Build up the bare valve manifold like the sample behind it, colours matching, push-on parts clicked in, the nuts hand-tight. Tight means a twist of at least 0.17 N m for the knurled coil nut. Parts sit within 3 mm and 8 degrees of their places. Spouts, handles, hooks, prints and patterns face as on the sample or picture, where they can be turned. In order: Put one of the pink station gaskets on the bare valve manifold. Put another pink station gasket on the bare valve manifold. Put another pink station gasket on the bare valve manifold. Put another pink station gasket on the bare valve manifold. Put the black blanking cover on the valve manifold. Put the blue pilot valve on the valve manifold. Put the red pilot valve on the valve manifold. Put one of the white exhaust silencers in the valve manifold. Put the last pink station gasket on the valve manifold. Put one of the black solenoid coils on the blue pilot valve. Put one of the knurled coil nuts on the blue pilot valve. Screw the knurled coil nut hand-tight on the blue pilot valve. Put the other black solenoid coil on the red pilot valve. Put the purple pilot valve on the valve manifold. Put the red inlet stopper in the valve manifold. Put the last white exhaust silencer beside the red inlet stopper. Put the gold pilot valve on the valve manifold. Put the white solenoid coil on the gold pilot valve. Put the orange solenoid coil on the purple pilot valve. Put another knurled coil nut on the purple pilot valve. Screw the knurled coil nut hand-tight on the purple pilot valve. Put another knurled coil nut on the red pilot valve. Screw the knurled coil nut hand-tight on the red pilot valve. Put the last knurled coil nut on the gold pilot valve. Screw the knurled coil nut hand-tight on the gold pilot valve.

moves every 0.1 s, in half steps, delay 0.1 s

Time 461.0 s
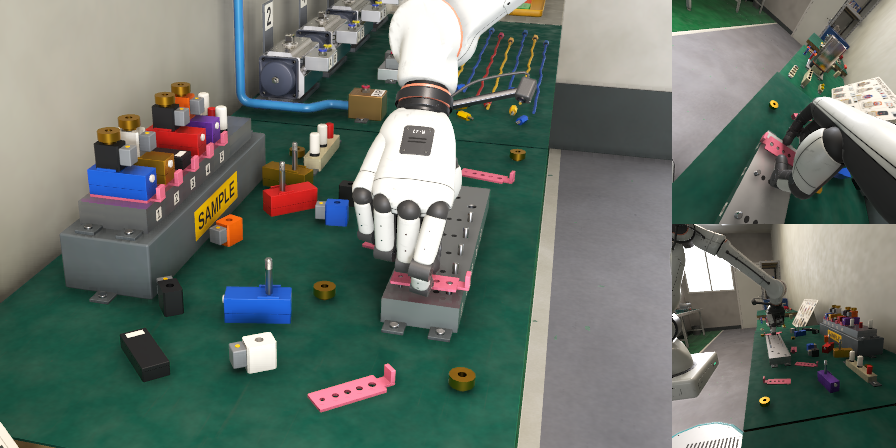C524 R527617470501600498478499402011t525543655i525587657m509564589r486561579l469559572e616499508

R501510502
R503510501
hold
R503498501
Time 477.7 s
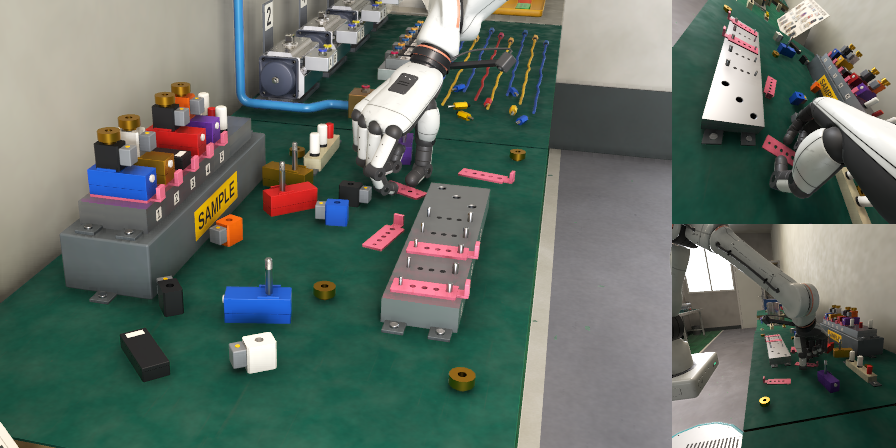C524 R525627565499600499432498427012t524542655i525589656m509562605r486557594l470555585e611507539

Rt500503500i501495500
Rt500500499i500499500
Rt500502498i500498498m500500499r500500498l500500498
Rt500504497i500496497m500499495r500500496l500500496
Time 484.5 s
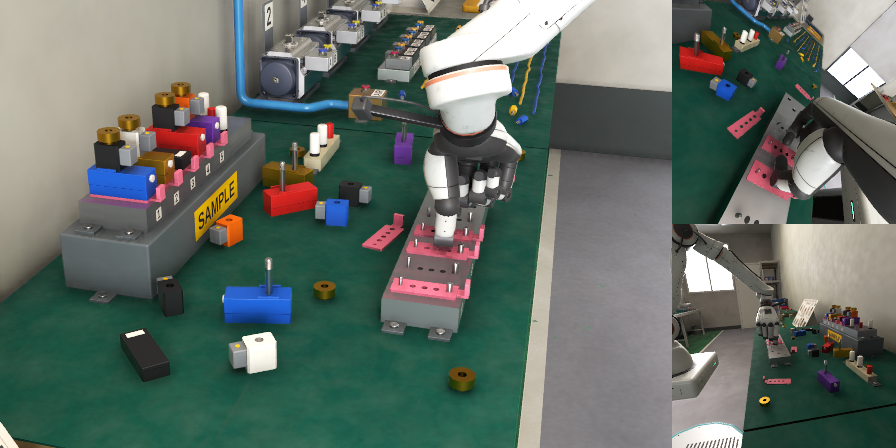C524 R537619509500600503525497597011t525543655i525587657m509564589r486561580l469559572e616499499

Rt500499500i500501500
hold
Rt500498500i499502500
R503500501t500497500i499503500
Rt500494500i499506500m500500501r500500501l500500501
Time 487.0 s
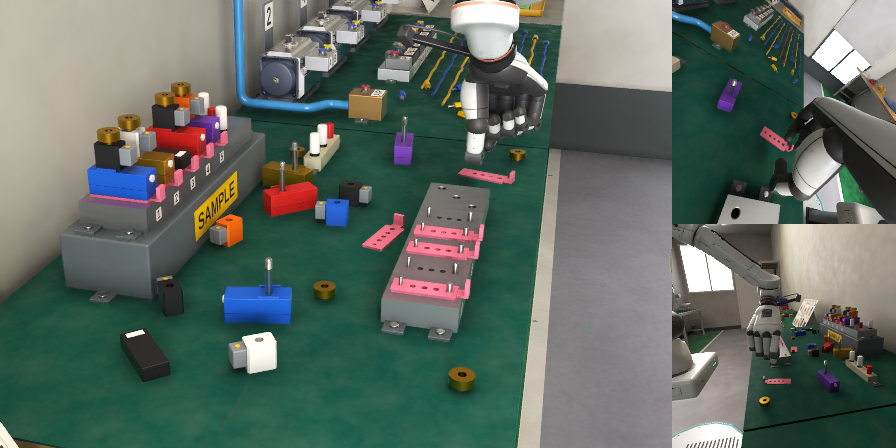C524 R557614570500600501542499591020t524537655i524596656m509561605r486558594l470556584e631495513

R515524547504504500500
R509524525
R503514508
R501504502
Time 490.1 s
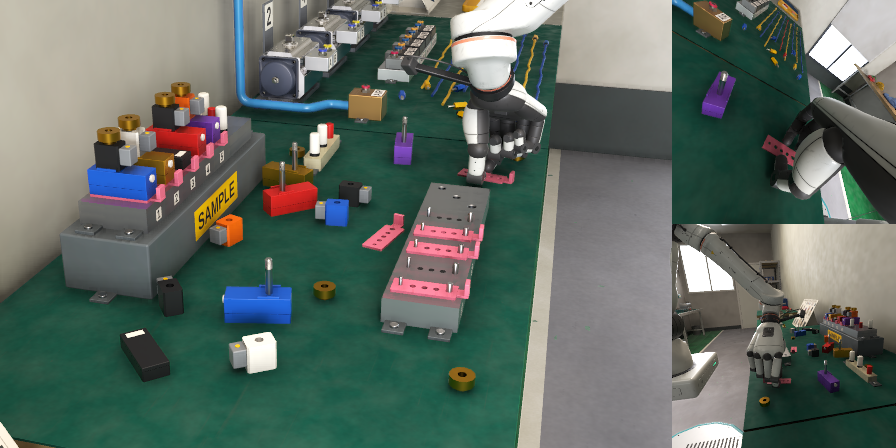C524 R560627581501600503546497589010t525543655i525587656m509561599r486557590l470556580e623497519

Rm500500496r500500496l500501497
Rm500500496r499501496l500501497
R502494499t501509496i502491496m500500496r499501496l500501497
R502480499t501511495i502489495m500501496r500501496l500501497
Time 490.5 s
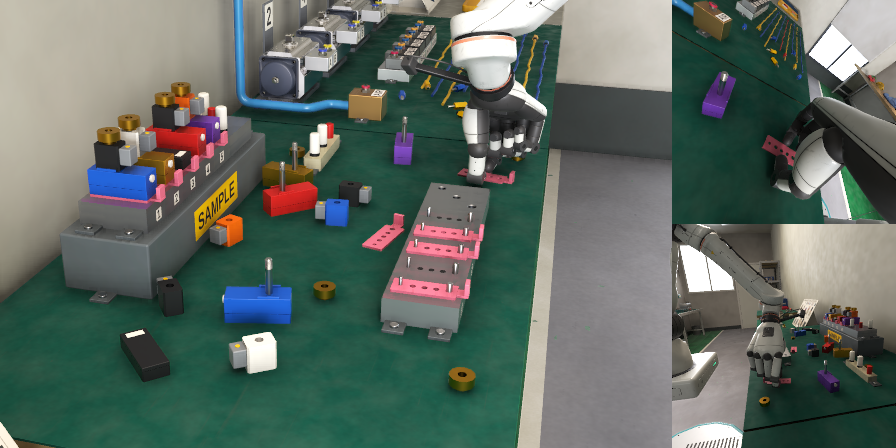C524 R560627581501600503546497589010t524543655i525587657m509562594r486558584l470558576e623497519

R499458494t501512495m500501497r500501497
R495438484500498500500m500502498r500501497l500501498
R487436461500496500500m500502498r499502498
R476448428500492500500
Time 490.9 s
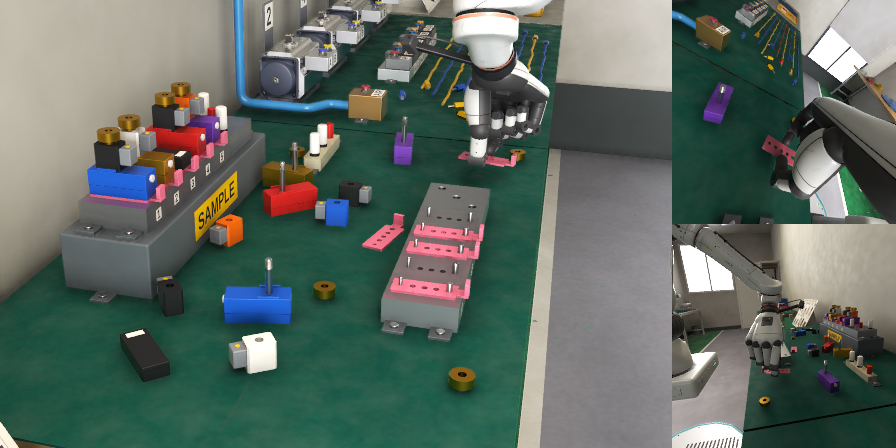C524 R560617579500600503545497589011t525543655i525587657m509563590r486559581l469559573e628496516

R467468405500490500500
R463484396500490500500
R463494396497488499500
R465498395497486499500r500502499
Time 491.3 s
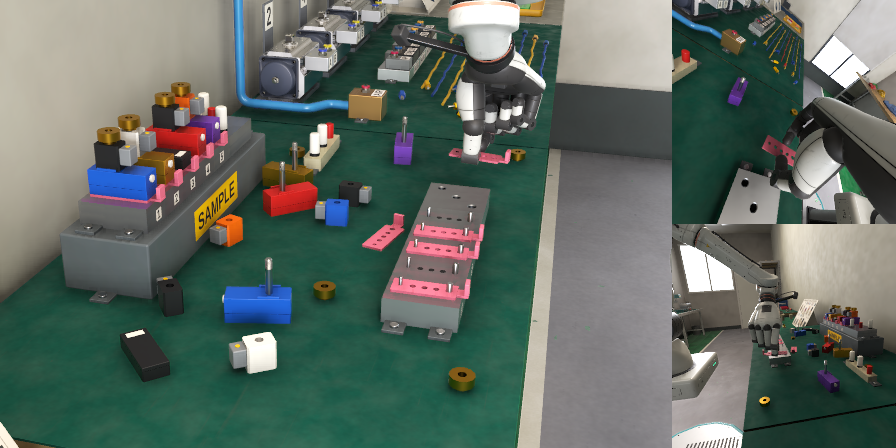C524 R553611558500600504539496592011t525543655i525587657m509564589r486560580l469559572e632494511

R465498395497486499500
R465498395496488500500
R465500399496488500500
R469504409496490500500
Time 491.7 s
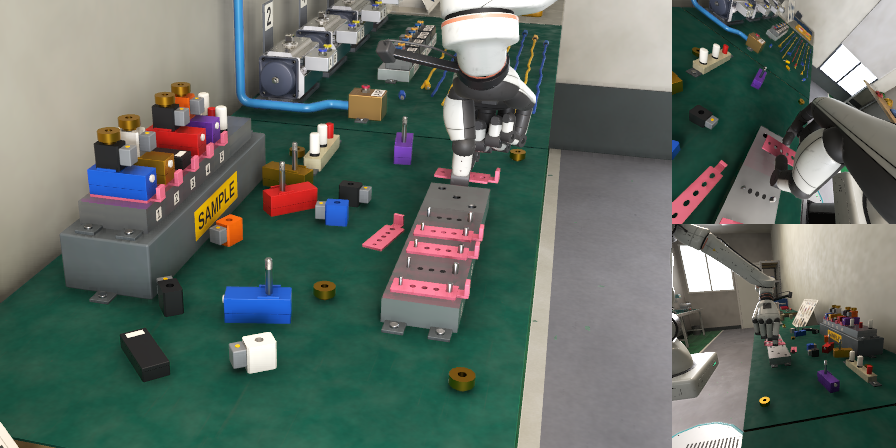C524 R545610536500600504530496595011t525543655i525587657m509564589r486561579l469559572e629495508

R473510427497492502500
R484514456
R492514476
hold
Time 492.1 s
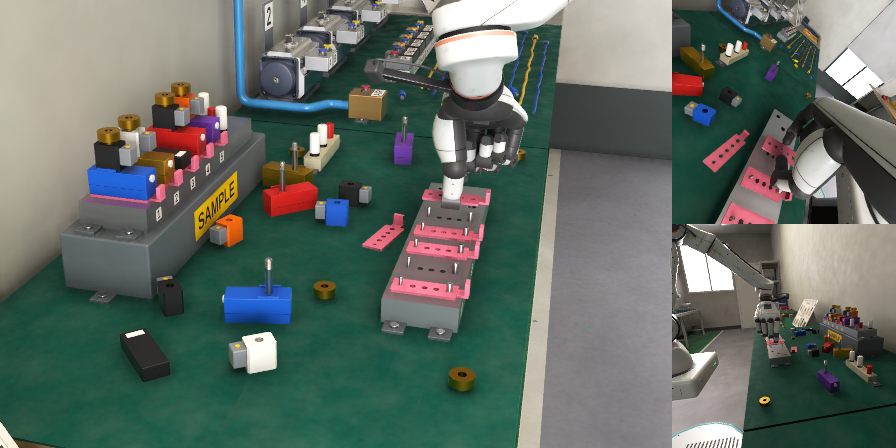C524 R540612522499600504526497597011t525543655i525587657m509564589r486561579l469559572e624496504

hold
hold
hold
hold
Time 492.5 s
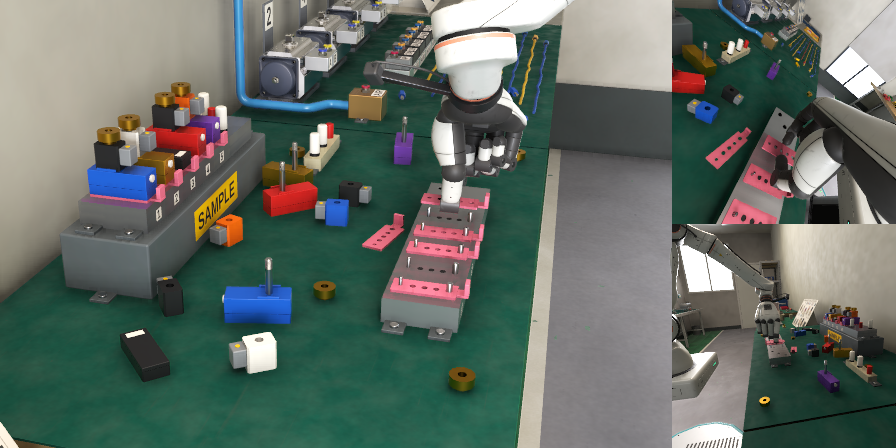C524 R540613521499600503526498597011t525543655i525587657m509564589r486561579l469559572e624496504

R503504501499498498500
R503508501
R502510503
R502510503
R501510502
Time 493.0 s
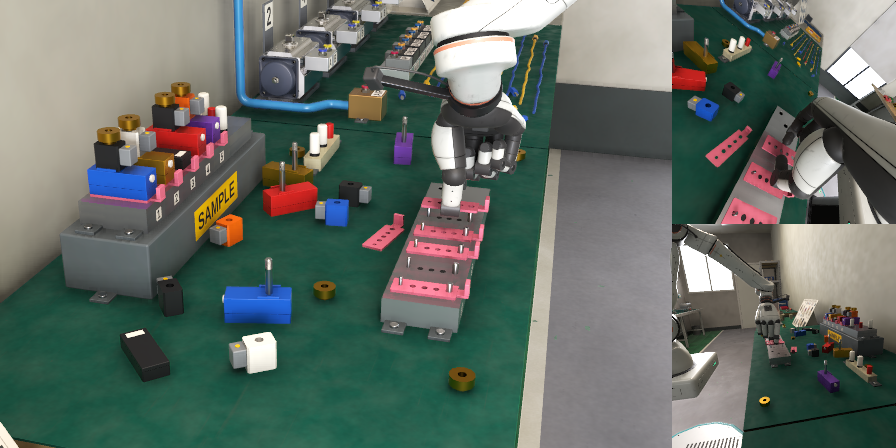C524 R540614521500600502525498597011t525543655i525587657m509564589r486561579l469559572e623497504

R501508502
R501508502
R503510501
R503510501
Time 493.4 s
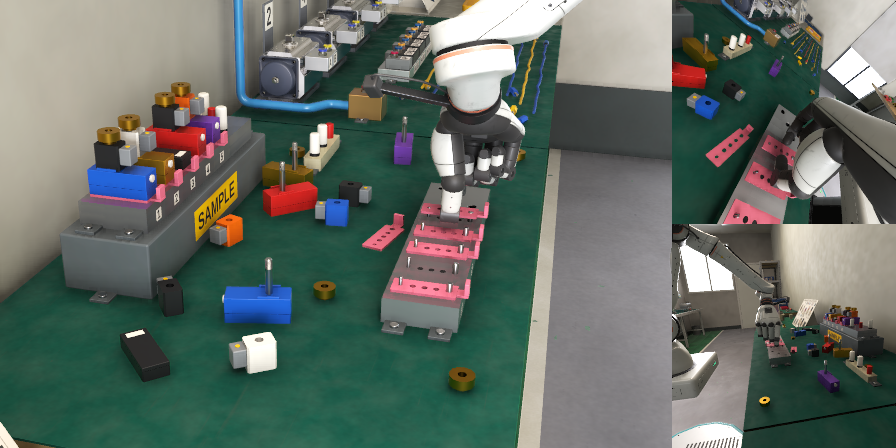C524 R540617522500600502525498597011t525543655i525587657m509564589r486561579l469559572e622497504

R501510502
R500506500
R500502500
R501498502
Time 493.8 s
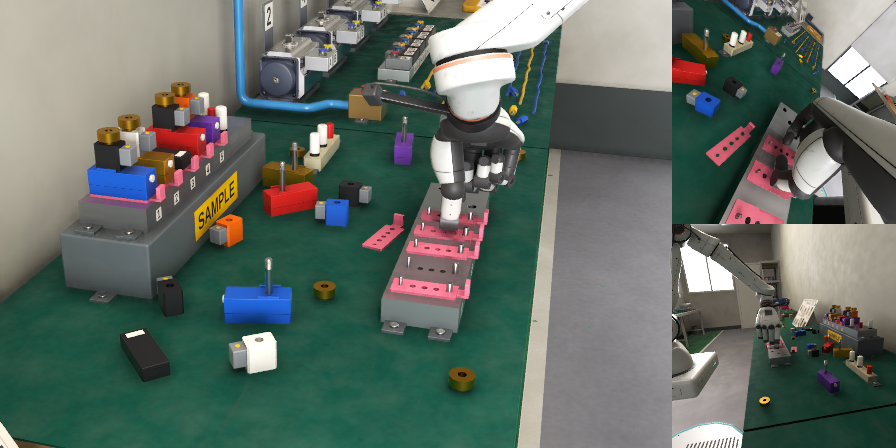C524 R540619522500600502525498597011t525543655i525587657m509564589r486561579l469559572e621497503

hold
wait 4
R503500501t501509497i501491497
R502502499t500503499i500497499
Rt500499500i500501500
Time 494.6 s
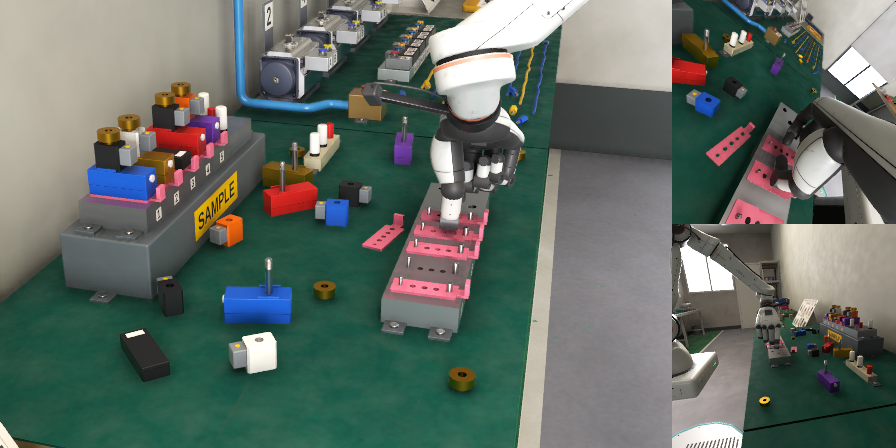C524 R540619522500600502525498597011t525543655i525587657m509564589r486561579l469559572e621497503

Rt500498500i500502500
R501500502t500497500i500503500
R501496502t500496500i500503500
R501490502t500495500i500505500
R503482501t500498500i499504500m500499504r500499502l500499502
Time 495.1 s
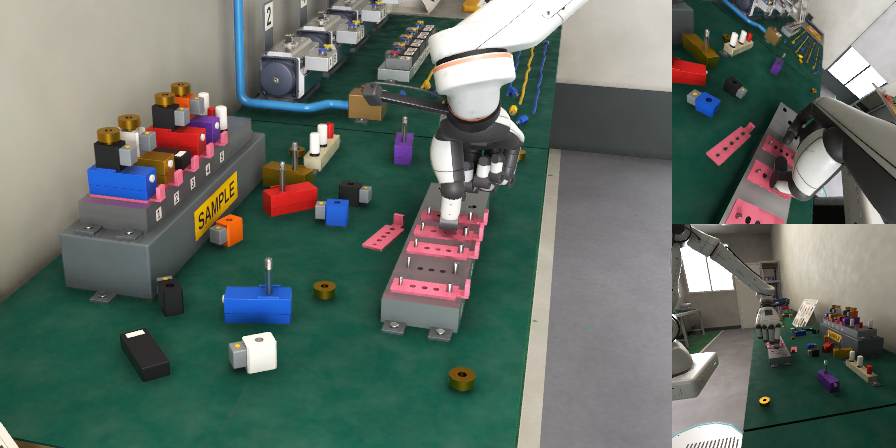C524 R540619522500600502525498597016t525540655i525590656m509564589r486561579l469559572e621497503

R503470501m500499508r500500505l501496504
R501464502t500501500m500499508r500499507l500499506
R501470502m500500509r500495507l500499504
R503480501m500499508r500497508l500501506
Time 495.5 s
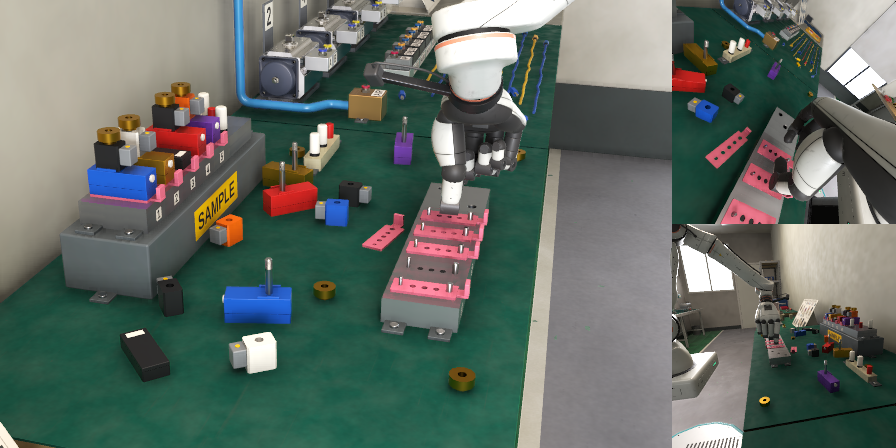C524 R540612522499600502525498597018t525539655i524594656m509563597r486560585l469557577e624496504

Rm500499507r500498505l501498506
Rr500500503
Rr500500503l501499503
R501498502
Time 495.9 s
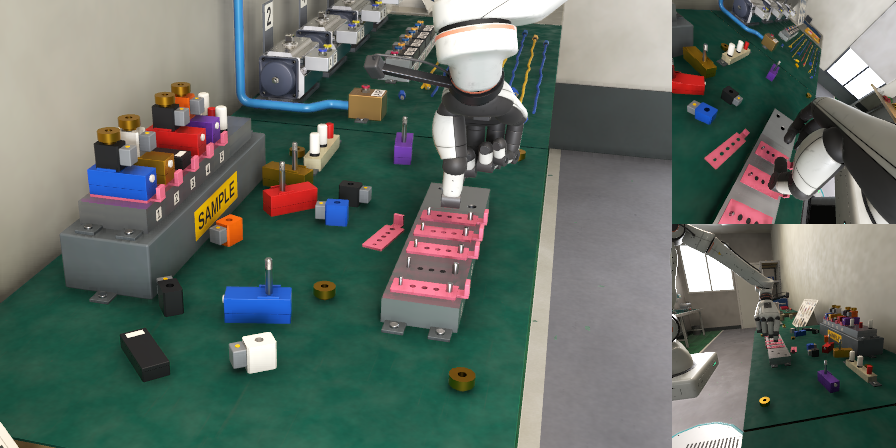C524 R540611522500600502525498597018t525539655i524594657m509562605r486557591l469556583e625496504

hold
hold
Rt500499502i500502503m499500502
Rt500491511i499513514m499499515
Rt499473521i500531521m497519549
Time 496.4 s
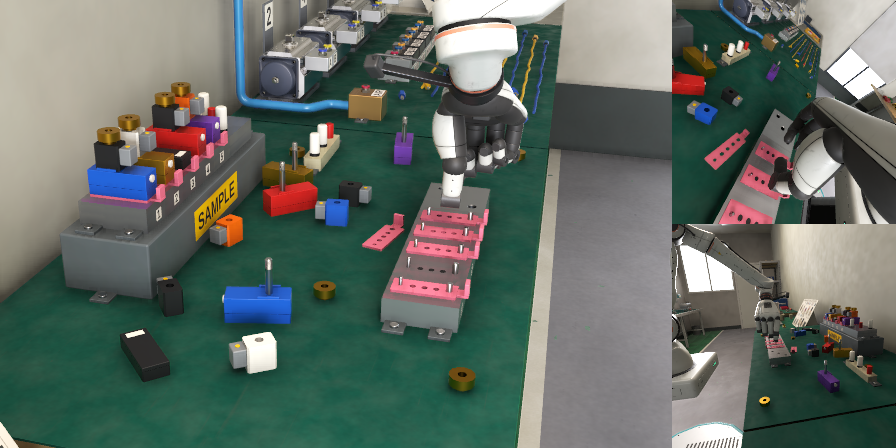C524 R540611522500600502525498597018t525539655i524594657m509562605r486557594l470556584e625496504

Rt498456519i504545517m497551566
Rt500457509i507536507m501581554
Rt498473500i508518500m502560524
Rt498488497i507508498m503536502
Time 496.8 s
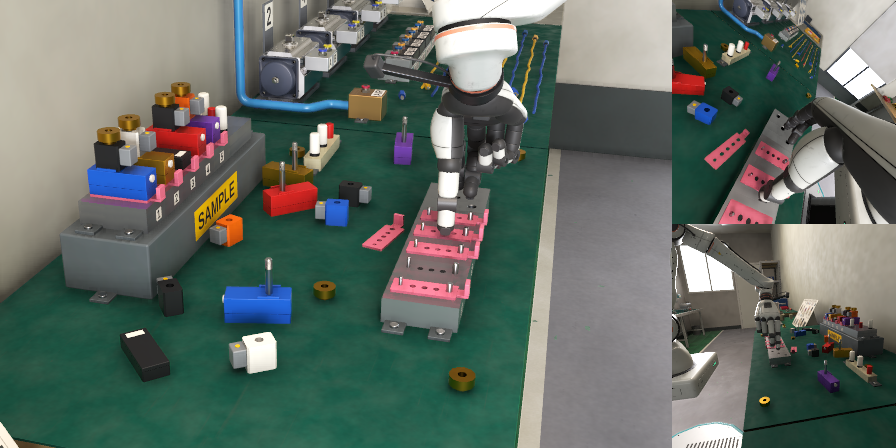C524 R540611522500600502525498597121t524492677i528644678m507624678r486557594l470556584e625496504

Rm501516499
hold
hold
hold
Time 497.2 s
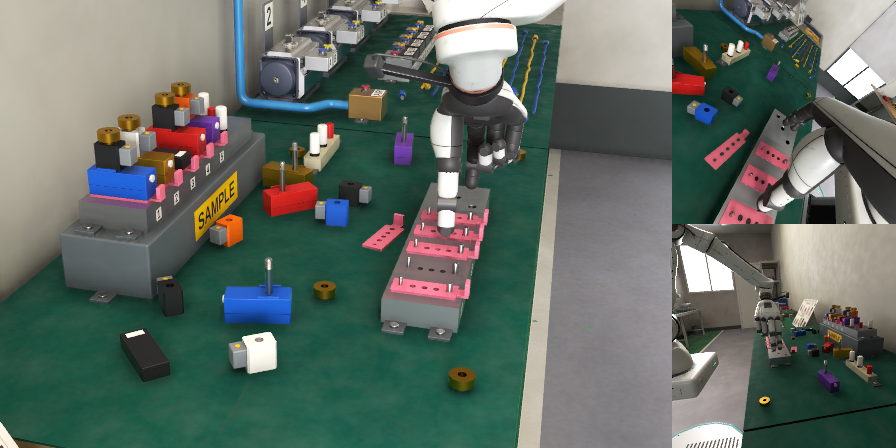C524 R540611522500600502525498597136t521485675i534648677m509649678r486557594l470556584e625496504

hold
R500498500t500502501i500499500m500499500
R494490494500496500500t500513502i500494501m500494500
R485480488500490500500t500518501i500489500m500488500
R471476476500482500500t500515501i500493499m500488500
R457478461500472500500t500510500m500488500
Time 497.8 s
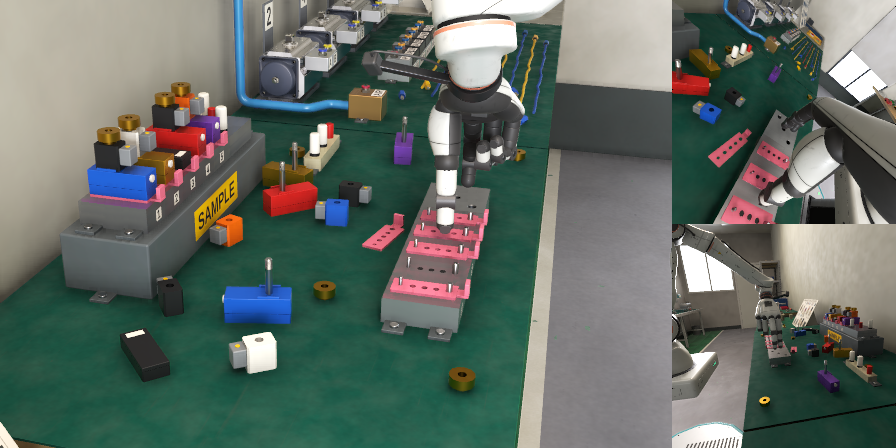C524 R538609520500600502522498598124t521496677i533639680m509643678r486557594l470556584e625496504

R442482449498462501500t500511500i500495499m500488500
R436484443498454501500t500512500i500489500m500488500
R434486442498450501500t500511500i500488500m500488500
R435488444498450501500t500510500i500489500m500488500
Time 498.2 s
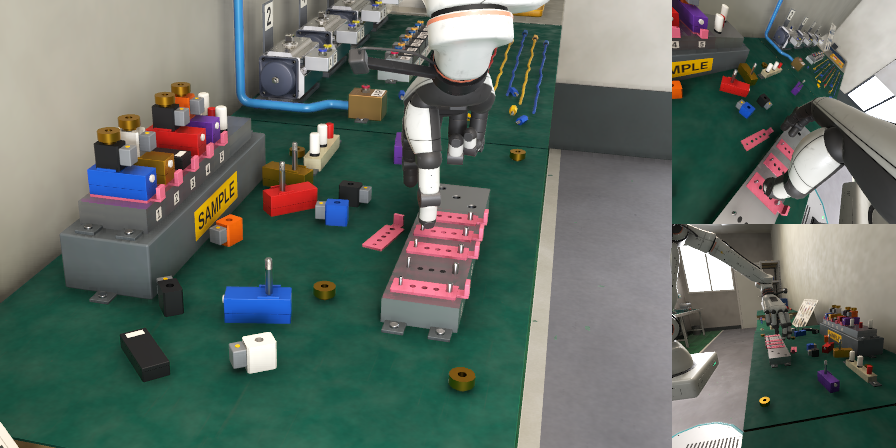C524 R527605510500600502495498600097t521511677i533630678m509627678r486557594l470556584e623497502

R436488446499450503500t500509500i500489500m500488500
R438488446499450503500t500509500i500488500m500488500
R441488447497450502500t500508500i500488500m500488500
R442488449497450502500t500508500i500488500m500488500
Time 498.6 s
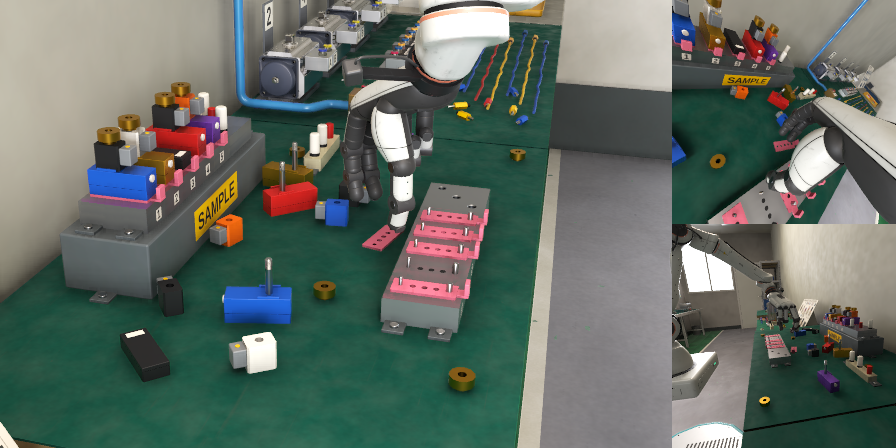C524 R513602497500600503459498591070t521522677i533615678m509612678r486557594l470556584e620498499

R441488450498450504500t500509500i500488500m500488500
R442490452498450504500t500509500i500489500m500495500
R442488452497450502500t500503500i500494500m500495500
R442488452497450502500t500503500i500496500
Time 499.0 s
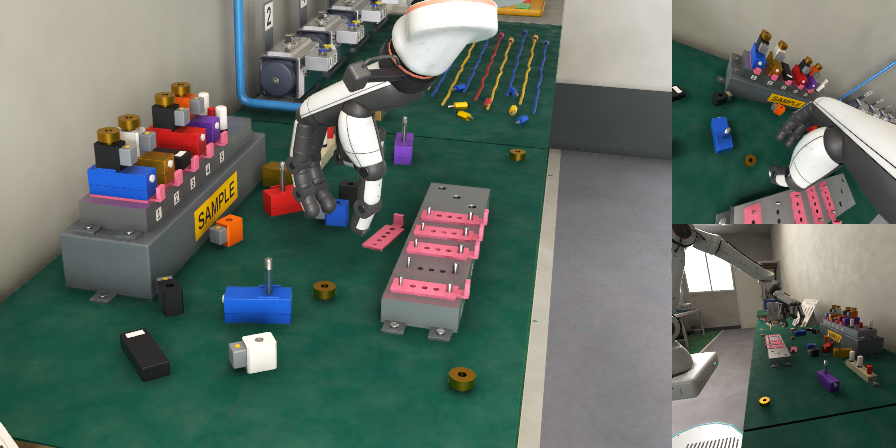C524 R501601487500600502432498573048t521531677i533601678m509599678r486557594l470556584e618499498

R442488452497448502500t500503499
R443488450497448502500t501514497i499493498m500494498r500500497l500500498
R443488450498450504500t500502500i500499500m500499500r499500500l501500500
R441488450498452504500i500501500m500501500r500500501l500500501
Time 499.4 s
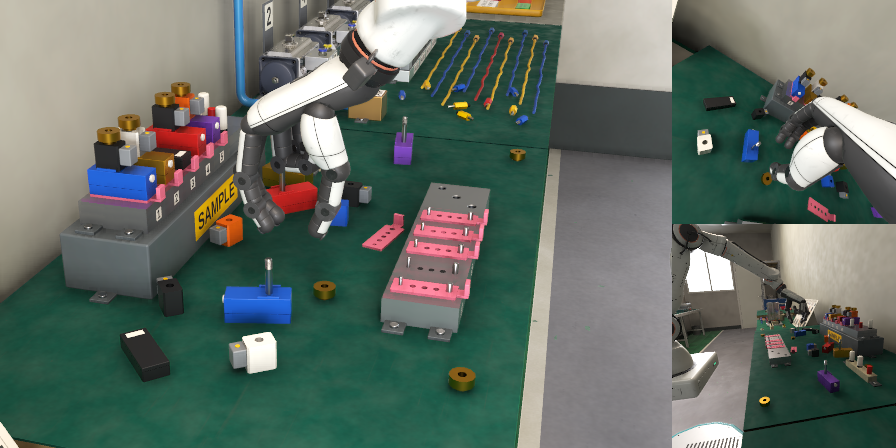C524 R487599475501600502407500538036t521538676i533595678m509595678r486557593l470556584e612501497

R439488451497452502500i501504501
R438488449497450502500
R436486446497450502500
R433488445495450503500
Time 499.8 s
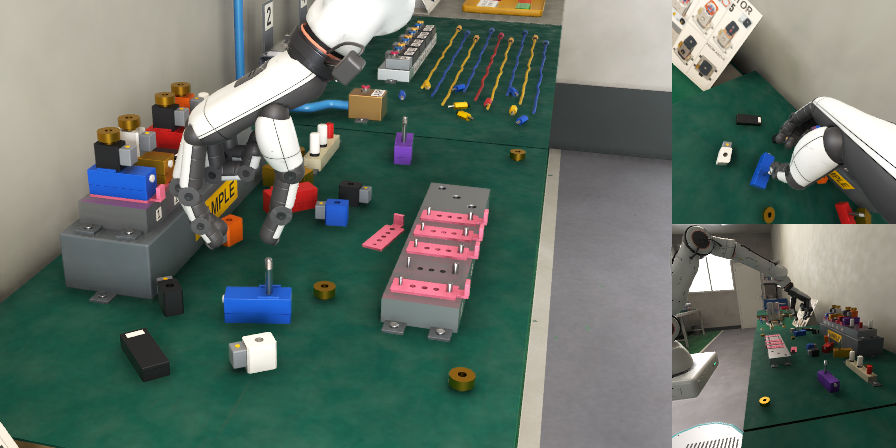C524 R476597464501600502400501506037t521537677i533596678m509596678r486557594l469556585e603506495

R430492445495450503500
R431504442497452502500
R438532446497460502500
R450562458496468500500
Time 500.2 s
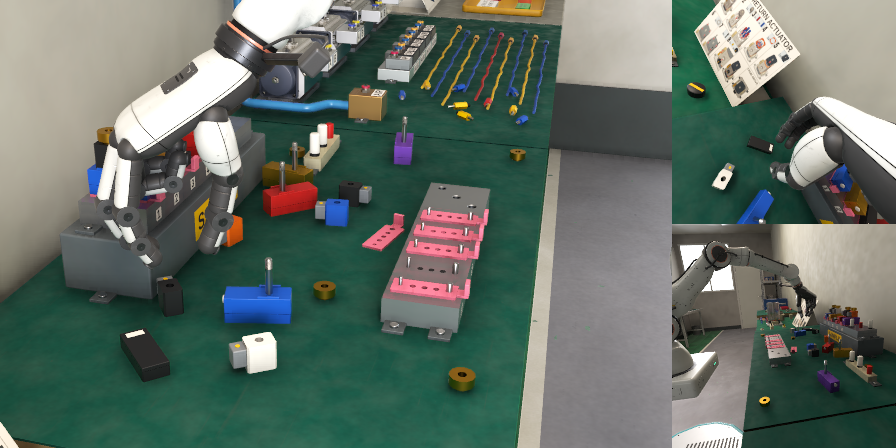C524 R459596450501600502407502464038t521537677i534596678m509596678r486557594l469556585e587519493

R471574476494480501500
R486566490495492503500
R497546499
R501532502
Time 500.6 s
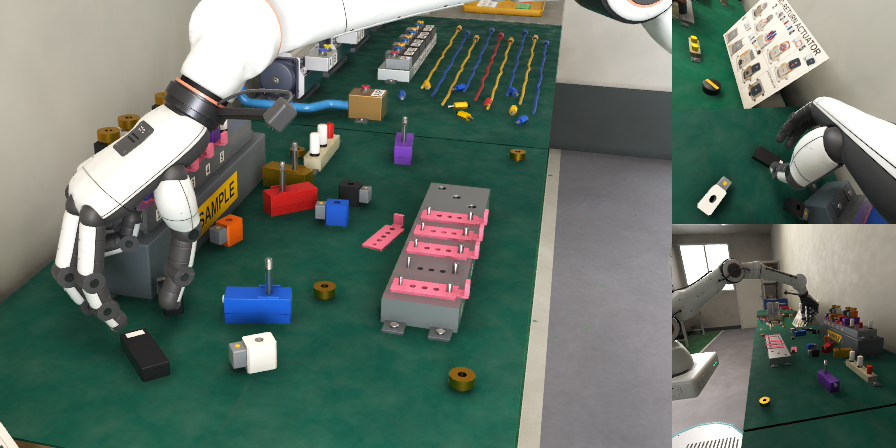C524 R452610443501600501414502449038t521537677i534596678m509596678r486557594l469556585e577532491

R501514502
hold
hold
hold
hold
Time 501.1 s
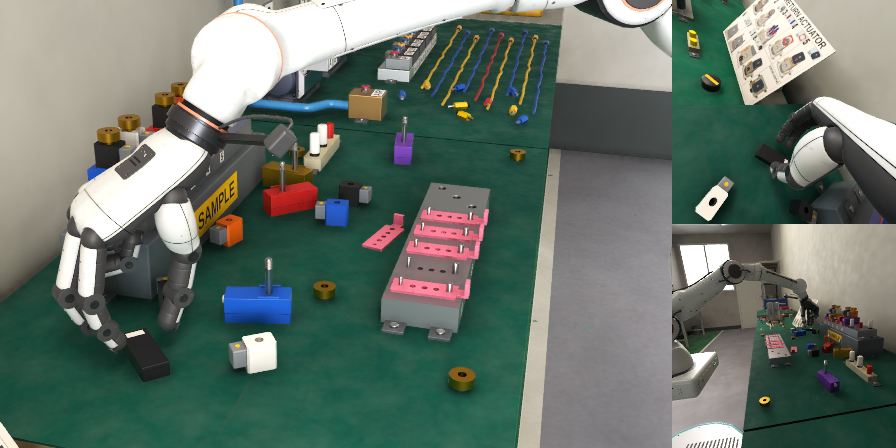C524 R452614443500600500414500449038t521537677i534596678m509596678r486557594l469556585e576533491

hold
R504496502
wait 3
R503508501
R503520501
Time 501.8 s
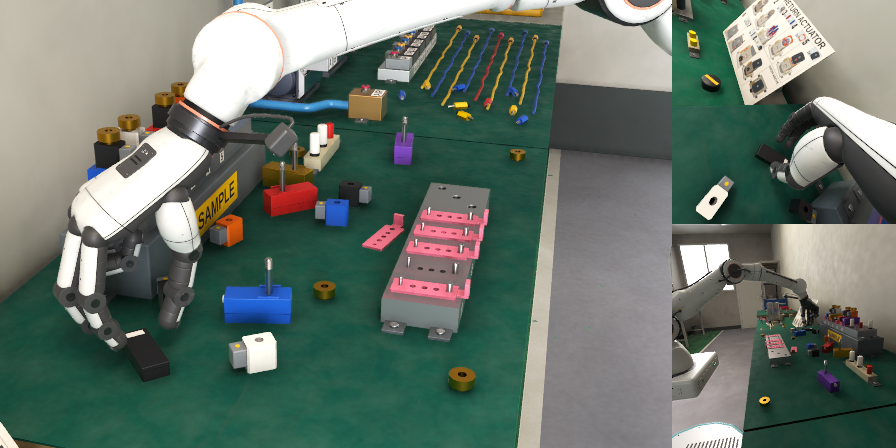C524 R452614443500600500414500449038t521537677i534596678m509596678r486557594l469556585e576532491

R503526501
R503522501
R504516502
R503512501
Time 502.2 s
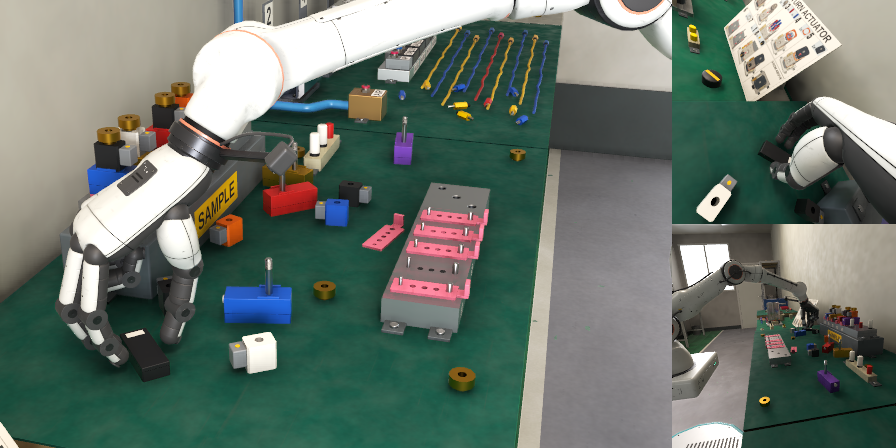C524 R452619443501600500414501449038t521537677i534596678m509596678r486557594l469556585e576534490

R501506502
hold
hold
hold
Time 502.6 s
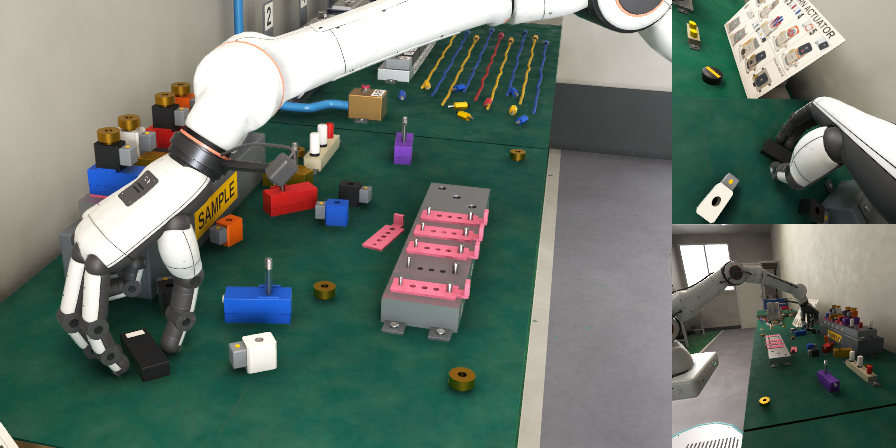C524 R452621443500600500414500449038t521537677i534596678m509596678r486557594l469556585e575534490

Rt500506500i500495500m500496500
hold
Ri500495500m500496500
Rt500505500i500495500m500496500
Rt500501500i500495500m500496500
Rt500499500i500499500m500499500
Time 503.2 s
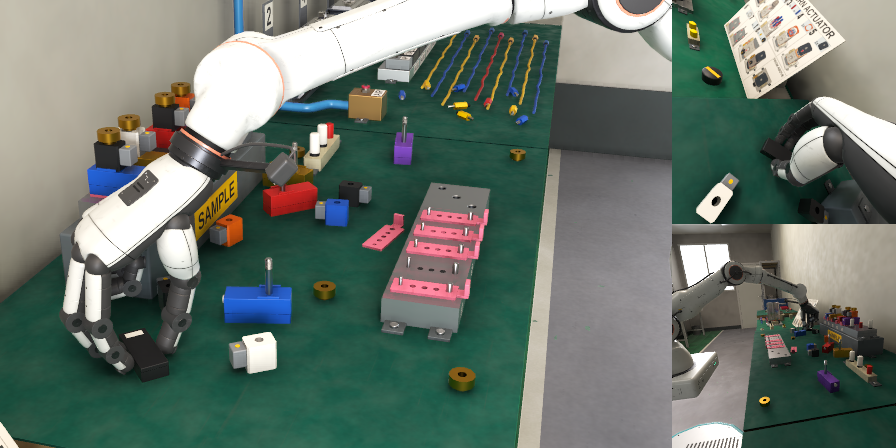C524 R452621443500600500414500449028t521543677i534591678m509592678r486557594l469556585e575534490

Rt501514496i499494498m500495498r500500498l501500498
Rt503529490i498488495m500490495r500500496l501500496
Rt504539485i497482494m499484493r500500496
Ri497482494r500500496l501501496
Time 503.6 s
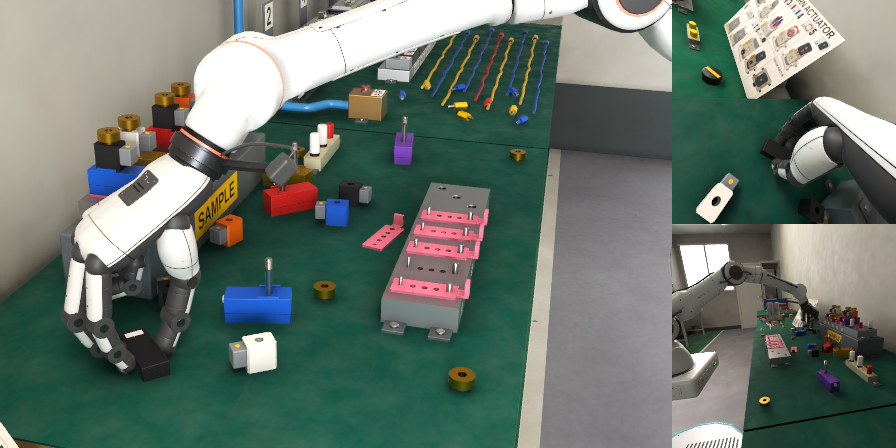C524 R452621443500600500414500449025t521543676i534589678m509590678r486557593l470556584e575534490

Ri497481494m499483493r500500496l501501496
Rt504535487r500500496
Rr500501496l500501497
Rr500501496l500501497
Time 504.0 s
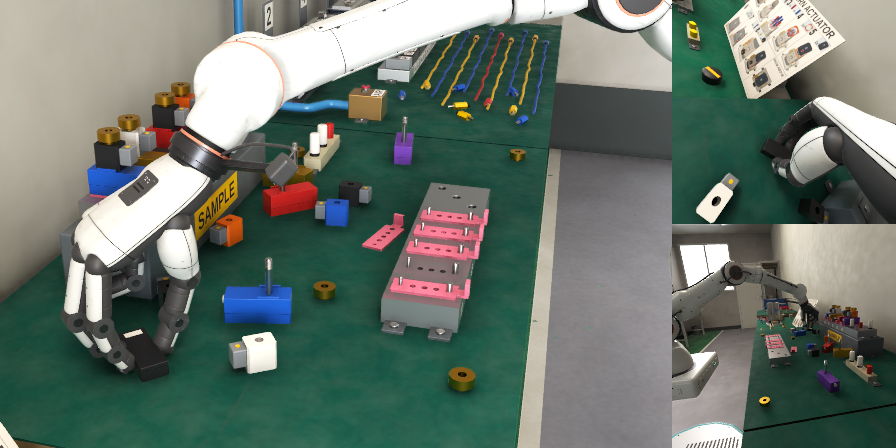C524 R452621443500600500414500449023t521546676i534589678m508590677r486557587l470557578e575534490

hold
R503490501r499501496l500501497
R503476501
R503454501
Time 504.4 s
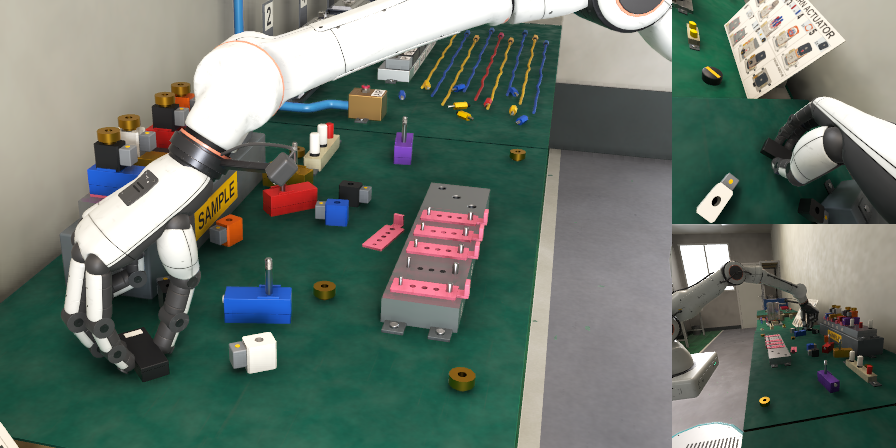C524 R452621443500600500414500449023t521545676i534589678m509590677r486558583l470558575e575534490

R503430501r500502498l500501498
R509408506500504500500
R523396514500512500500
R539410525500524500500r500502499
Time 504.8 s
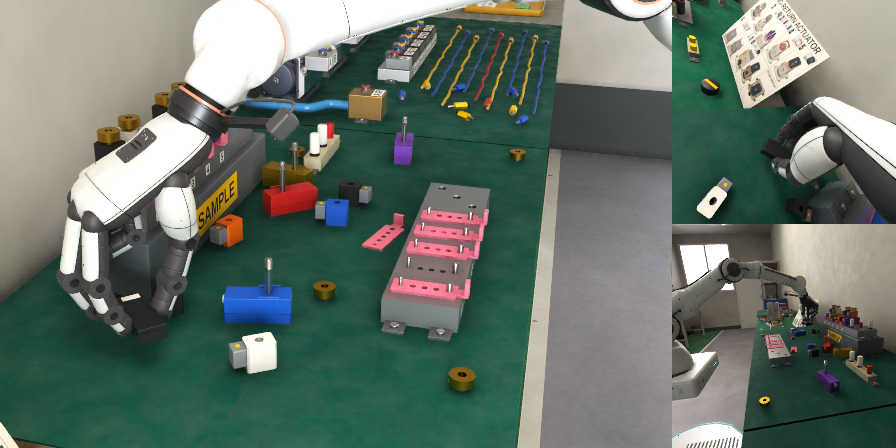C524 R452608443500600500413500451023t521545676i534589678m509590677r486560580l469559572e578530491

R557444535502538499500
R569474542502548499500
R569490542502550499500
R567496543502550499500
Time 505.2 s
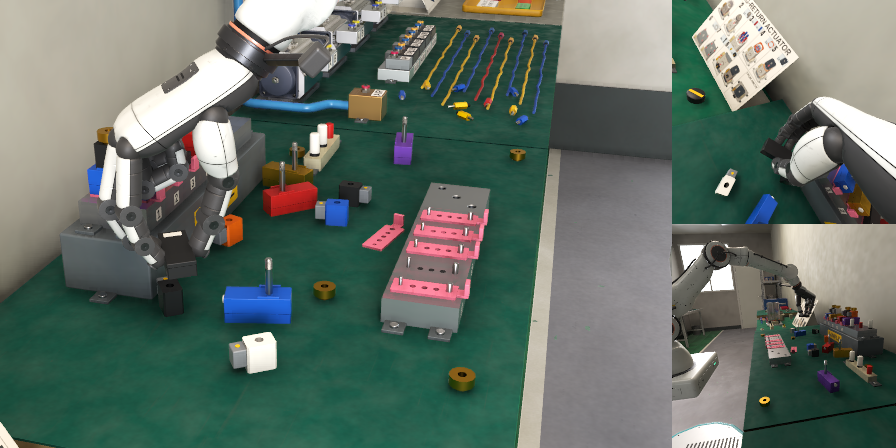C524 R463594450500600499403500475023t521545676i534589678m509590677r486561579l469559572e592514493

R569502542502554499500
R568500540503556498500
R568502540503556498500
R566502541503558498500
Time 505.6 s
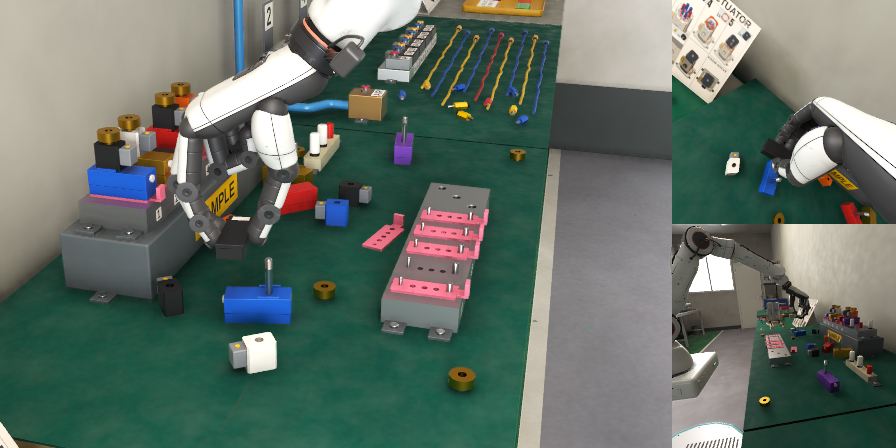C524 R477594459499600499401499515023t521545676i534589678m509590677r486561579l469559572e606505494

R566502541503558498500
R565502540502556496500
R565504540502556496500
R563502541502558496500
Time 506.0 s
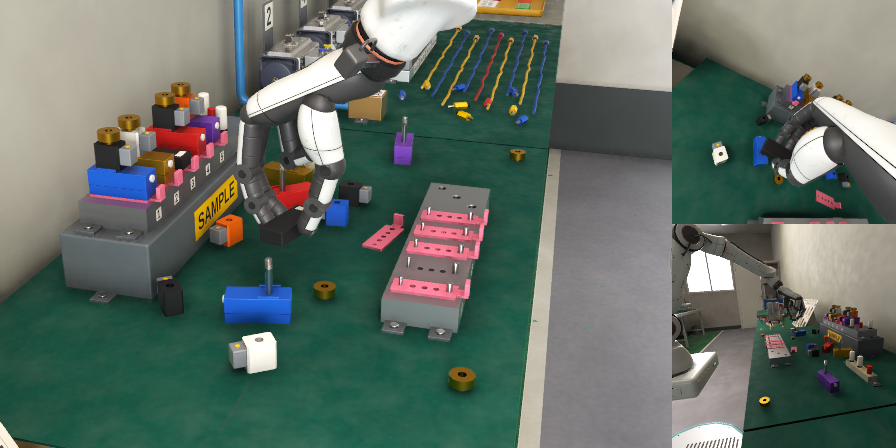C524 R488594467497600499414498551023t521545676i534589678m509590677r486561579l469559572e613501494

R565502540502558496500
R565502540502556496500
R568506540502558496500
R567504543502558496500
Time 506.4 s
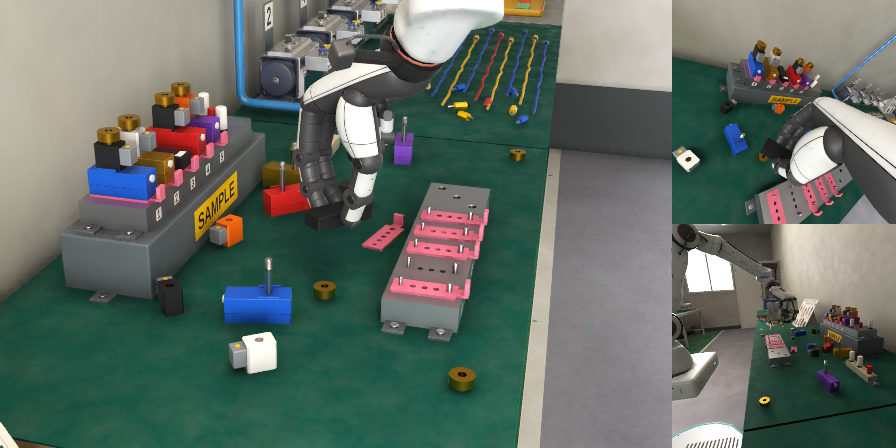C524 R503594477497600499447499585023t521545676i534589678m509590677r486561579l469559572e617500494

R570502544502558496500
R570504544502556496500
R573510546502556496500
R575516548501556497500
